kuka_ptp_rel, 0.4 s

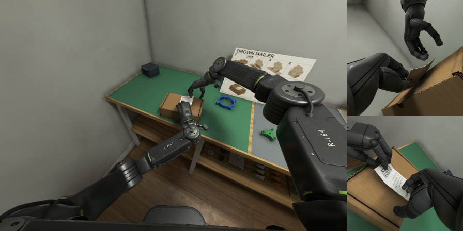R joints 93 20 -104 45 132 -62 -60, 661 -105 116, -1 -2 -100, 27 96 -2, 39, tips 13 13 104, 17 65 105, 3 65 105, -10 66 102, -23 68 92. L joints 33 -1 -58 87 -60 -74 76, 601 -37 92, 80 18 -57, -56 -13 -82, 0, tips 14 -35 104, 18 -44 105, 4 -44 104, -10 -39 101, -24 -42 92. Torso joints 655. Base. Head 2 47. Camera 134 1 525, 68 3 -73, 4 -100 0

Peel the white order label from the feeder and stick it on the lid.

R: PTP_REL {A1 -4.14, A2 -5.88, A3 1.92, A4 -8.15, A5 -1.20, A6 0.17, A7 -2.50}
R: GRIP(39.7)
L: SET_middle({middle_x -1.1, middle_y -1.2, middle_z 0.7})
